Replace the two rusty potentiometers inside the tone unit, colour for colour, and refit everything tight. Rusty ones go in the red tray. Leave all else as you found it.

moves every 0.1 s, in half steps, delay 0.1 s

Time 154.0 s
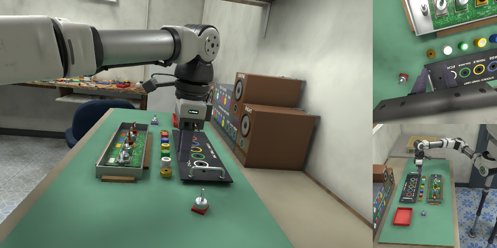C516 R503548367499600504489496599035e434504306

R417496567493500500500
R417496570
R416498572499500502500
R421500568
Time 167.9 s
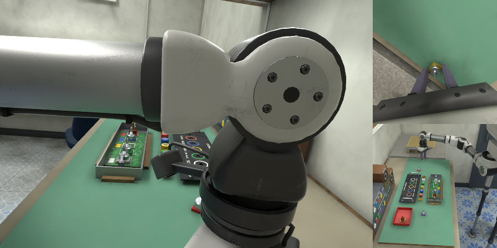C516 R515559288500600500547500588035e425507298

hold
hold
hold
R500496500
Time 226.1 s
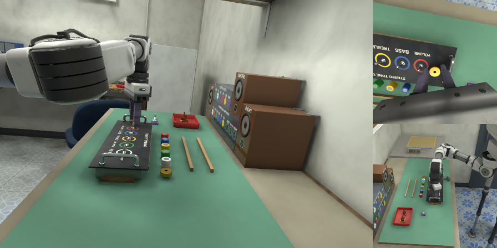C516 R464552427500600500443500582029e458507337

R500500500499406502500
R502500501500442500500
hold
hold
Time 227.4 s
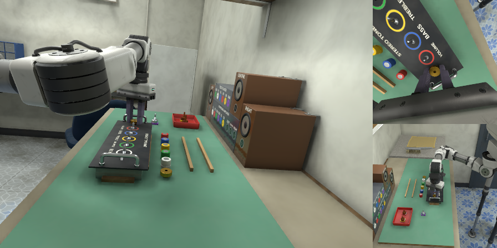C516 R464552427500600500405500531024e459510338

R500500500500600500500
R498500499500608500500
R498500499501612498500
R498500499501614498500
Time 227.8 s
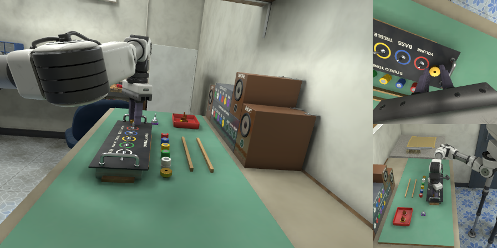C516 R464552427500600500444500583024e458506337

R498500499500614500500
R498500499500614500500
R498500499500614500500
R498500499500614500500
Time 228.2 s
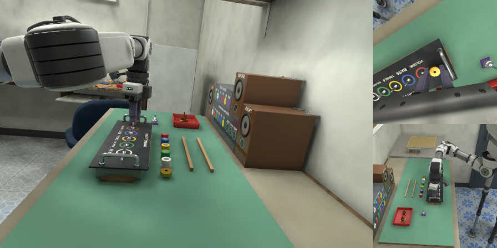C516 R464552427500600500524500597024e457501336

R498500499500614500500
R498500499500614500500
R497500500498612499500
R499500502498612499500
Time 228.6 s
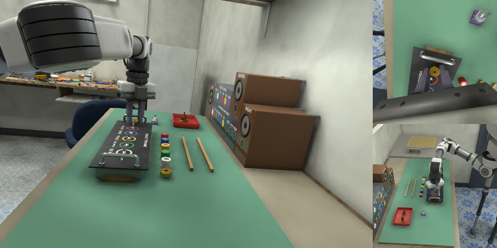C516 R464552427500600500588500547024e455494336

R499500502500614497500
R500500500500614497500e492474501
R500500500500614497500e500500497
R500500500501614498500
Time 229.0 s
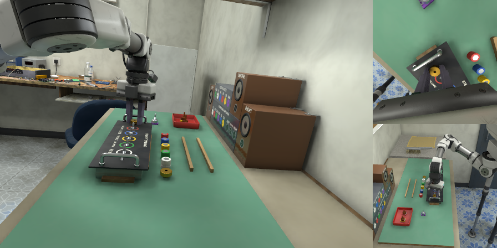C516 R464552427500600500594500467024e453488337

R500500500498614499500e503506500
R500500500498614499500e502502501
R500500500498614499500e499494502
R500500500498614499500e502502501
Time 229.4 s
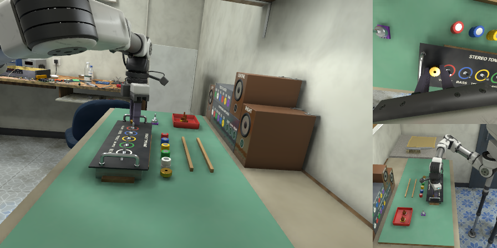C516 R464552427500600500538500408024e454489336

R500500500498614499500
R500500500498614499500e500498500
R500500500498614499500e502504501
R500500500498612499500
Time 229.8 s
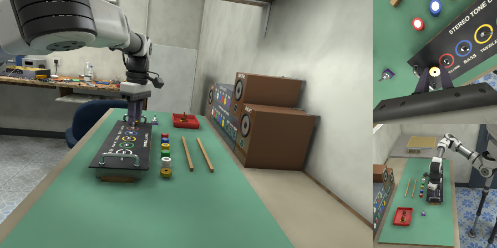C516 R464552427500600500457500410024e453488336

R500500500498606499500
R498500499498594499500e490472503
R498500499500558500500
R498500499500522500500
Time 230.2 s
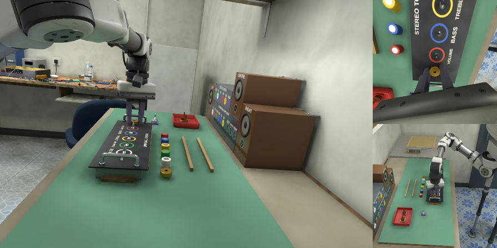C516 R464552427500600500406500465024e452484337

hold
hold
R498500499500498500510
R498500499500498500504
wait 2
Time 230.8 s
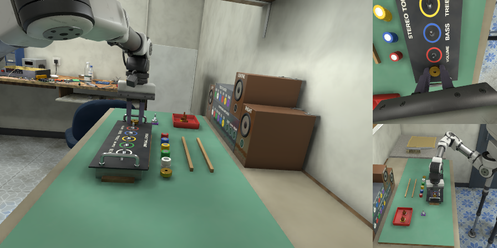C516 R464552427500600500403500474024e452483337

hold
hold
R502500501500496500500
R500500500500474500500
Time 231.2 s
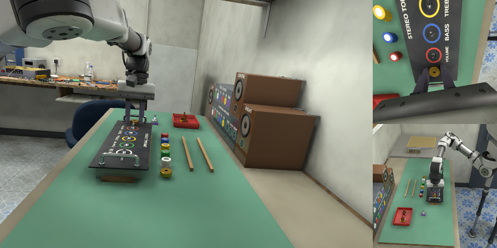C516 R464552427500600500404500474028e452483337

R500500500500446500500
R500500500500418500500
R500500500500398500500
R500500500500390500500
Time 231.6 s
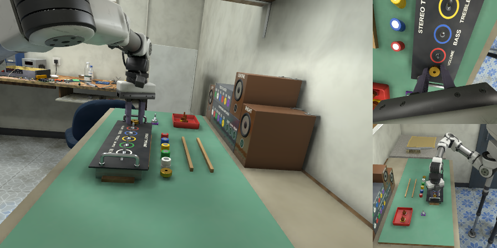C516 R464552427500600500419500441028e453486337

R500500500500390500500
R500500500499390502500
R500500500499390502500
R500500500502390501500e510538500
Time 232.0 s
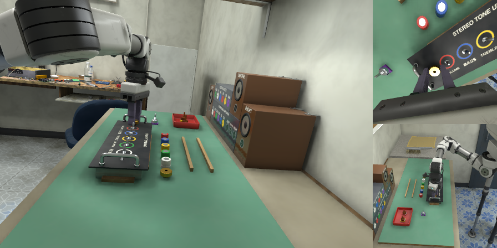C516 R464552427500600500486500401028e455493336

R500500500502390501500
R500502500500390500500
R500502500500390500500
R500500500500390500500
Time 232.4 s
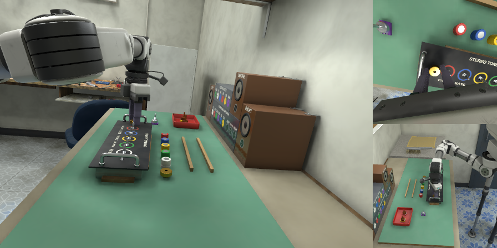C516 R464552427500600500562500422028e457500336

R500500500499390502500
R500500500499390502500
R502500501500390500500
R500500500500388500500e500500500
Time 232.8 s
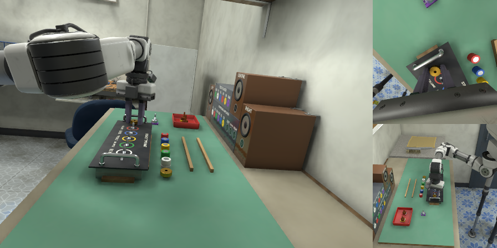C516 R464552427500600500600500491028e458505337

R500500500500388500500e498494499
R500500500499390502500
R500500500500390503500
R500500500500390503500e500500500
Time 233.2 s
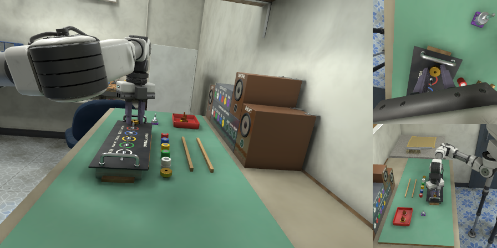C516 R464552427500600500575500566028e458506337

R500500500500390500500e497484498
R500500500500390500500
R500500500500390500500
R500500500500390500500e498496499
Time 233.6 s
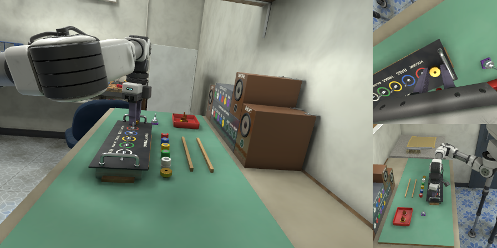C516 R464552427500600500504500600028e458506337

R500500500499390502500e497482498
R500500500499390502500
R500500500500392500500
R500500500500406500500
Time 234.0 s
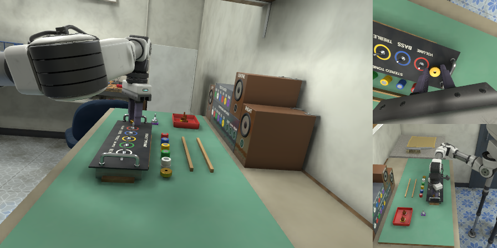C516 R464552427500600500430500572028e458505337

R500500500500428500500
R500500500500460500500
R500500500500486500500
hold
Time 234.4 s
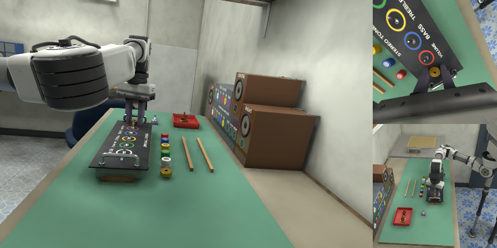C516 R464552427500600500404500526028e459509337

hold
R500500500500500500472
hold
hold
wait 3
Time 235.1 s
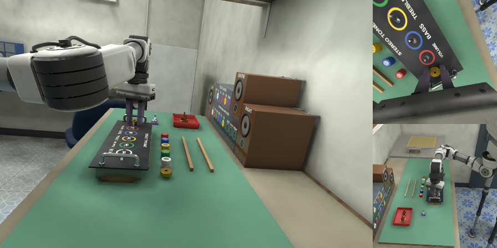C516 R464552427500600500403500525024e459509337

R500500500500514500500
R500500500500540500500
R500500500500570500500
R500500500500594500500
